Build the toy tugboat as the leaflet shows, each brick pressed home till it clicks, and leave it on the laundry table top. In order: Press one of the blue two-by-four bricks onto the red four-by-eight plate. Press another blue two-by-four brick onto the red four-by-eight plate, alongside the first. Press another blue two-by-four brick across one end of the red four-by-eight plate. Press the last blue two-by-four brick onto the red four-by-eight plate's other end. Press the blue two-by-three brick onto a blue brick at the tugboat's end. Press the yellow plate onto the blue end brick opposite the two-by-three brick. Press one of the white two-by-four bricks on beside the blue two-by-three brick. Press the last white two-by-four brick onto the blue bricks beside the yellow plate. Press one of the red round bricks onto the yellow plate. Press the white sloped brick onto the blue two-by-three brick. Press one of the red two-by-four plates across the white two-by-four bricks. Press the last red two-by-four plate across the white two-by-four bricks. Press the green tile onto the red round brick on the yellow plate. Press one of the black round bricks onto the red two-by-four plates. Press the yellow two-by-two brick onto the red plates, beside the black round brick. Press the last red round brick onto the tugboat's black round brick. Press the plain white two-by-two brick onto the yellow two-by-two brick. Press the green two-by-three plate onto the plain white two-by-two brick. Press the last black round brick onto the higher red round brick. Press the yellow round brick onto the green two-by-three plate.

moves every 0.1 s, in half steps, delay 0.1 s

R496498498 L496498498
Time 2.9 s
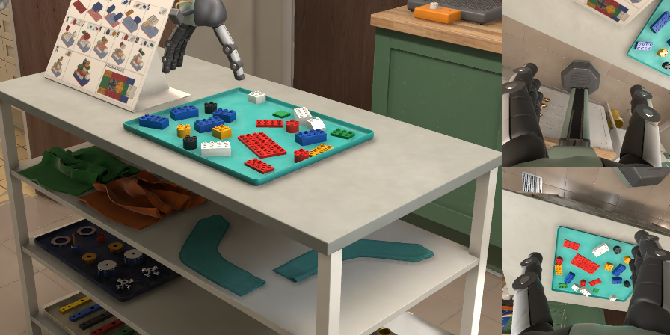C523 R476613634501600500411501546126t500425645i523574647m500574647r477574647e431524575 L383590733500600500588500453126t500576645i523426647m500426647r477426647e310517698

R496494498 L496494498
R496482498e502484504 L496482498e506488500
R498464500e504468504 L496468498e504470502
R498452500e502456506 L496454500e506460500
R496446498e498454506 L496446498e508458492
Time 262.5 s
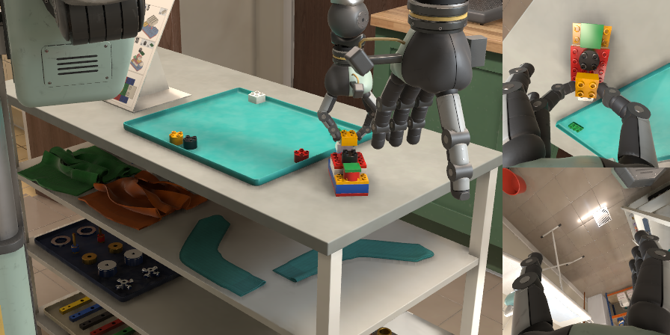C523 R545587460500600499471501596126t500425645i523574647m500574647r477574647e471497450 L547647634505600500400505497026t500523645i523423645m500479646r477421645e487549673

hold
hold
hold
L496498504
hold
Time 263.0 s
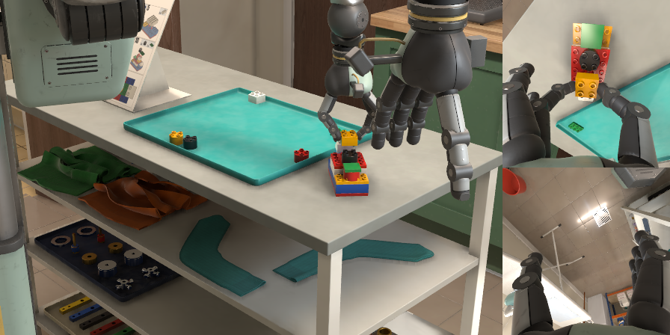C523 R545587459500600500471501596126t500425645i523574647m500574647r477574647e471497450 L547647634505600500400505497026t500523645i523423645m500479646r477421645e487548673

hold
hold
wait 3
L496500502500502502500
L496502502
L498506500
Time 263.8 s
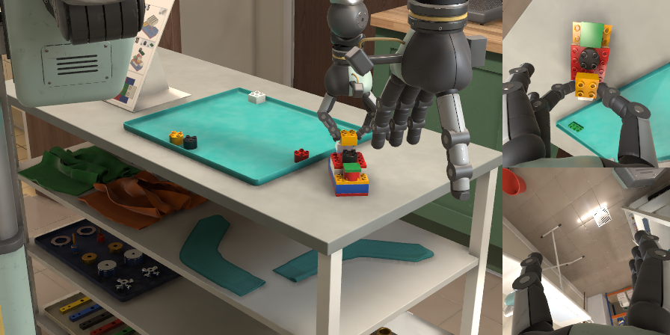C523 R545587459500600500471501596126t500425645i523574647m500574647r477574647e471497450 L546647634504600500400505498026t500523645i523423645m500479646r477421645e487549673

L498508500
L496510502
L496512502
L496510502
L496508500
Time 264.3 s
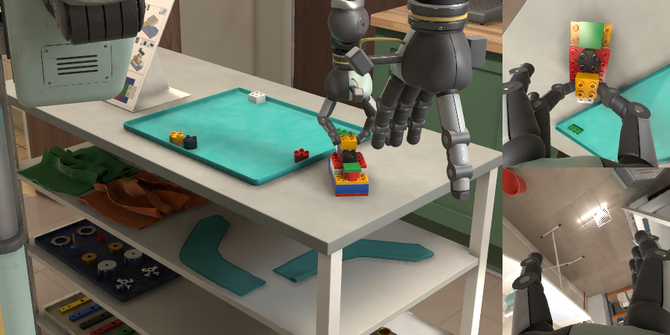C523 R545587459500600500471501596126t500425645i523574647m500574647r477574647e471497450 L546650634504600500400504498026t500523645i523423645m500479646r477421645e487550673

L498508500
L498508500
L498508500
L496508502
L496508502
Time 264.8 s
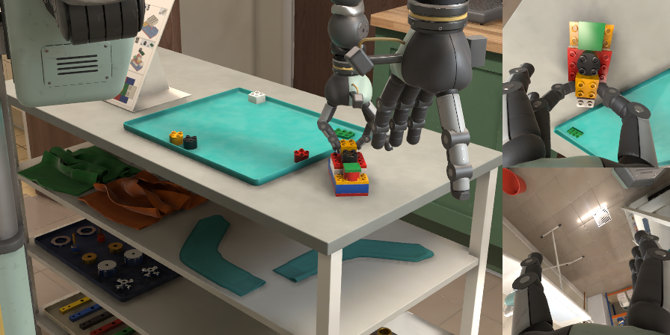C523 R545587459500600500471501596126t500425645i523574647m500574647r477574647e471497450 L547653634504600500400504498026t500523645i523423645m500479646r477421645e488552672

L496506500
L498504500
hold
hold
hold
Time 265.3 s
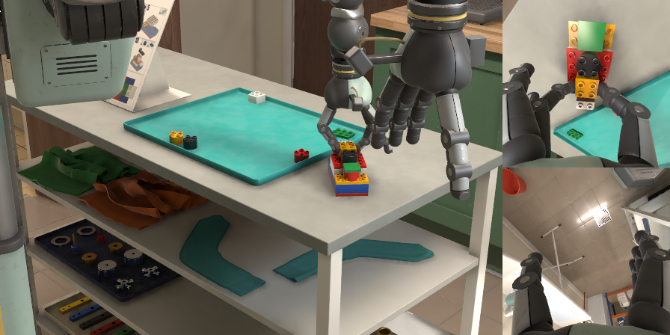C523 R545587459500600500471501596126t500425645i523574647m500574647r477574647e471497450 L547654634504600500400504498026t500523645i523423645m500480646r477421645e488553672

Lt500494498m500510497
Lt500499500m500501500
Lt500501500m500499500
hold
Lt500501500m500499500
Lt500501500i500498499m500499500r500498499
Lt500505500i500497499m500495500r500497498
Lt500507500i500486493m500494500r500488493
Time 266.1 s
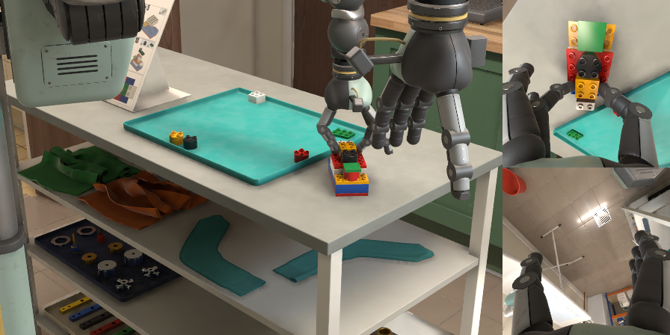C523 R545587459500600500471501596126t500425645i523574647m500574647r477574647e471497450 L547654634504600500400504498032t500526645i523421644m500476647r477419644e488553672

Lt500505500i500483491r500484489
Lt500502500i500484490r500484489
Li500489492r500488491
hold
L496494500r500496497
